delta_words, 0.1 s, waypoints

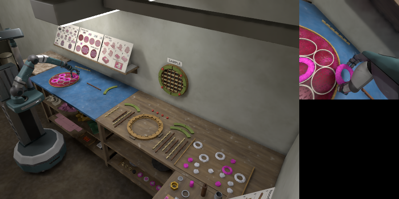R -917 1309 2297, 0 100 0, 57 0 82, 66, tips 15 6 124, 24 86 125, 7 87 125. Base. Camera 1393, -1 59 81, 100 1 0

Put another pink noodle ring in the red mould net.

R left 20 down 14 away 78 ccw 1 close 14t501511500i500493500m500496500 B500500500
